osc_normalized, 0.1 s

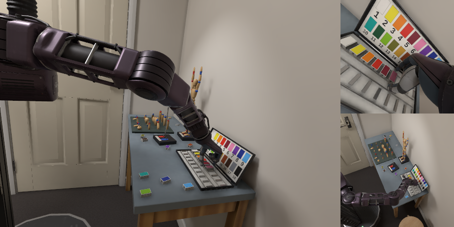R 629 -278 32, 0 -1 -100, 96 -27 0, 26, tips 13 12 105, 13 66 106, 6 36 57, -8 34 51, -18 34 45. Base. Camera 177 -667 345, 52 83 -22, 86 -50 12

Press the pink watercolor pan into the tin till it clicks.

[-0.017, 0.005, -0.009, 0.000, 0.000, 0.000, 0.36, 0.000, 0.000, 0.000, 0.000, 0.000, 0.000, 0.000, 0.003, 0.008, 0.001, 0.000, 0.009, 0.000, 0.000, 0.000, 0.000, 0.000, 0.000]
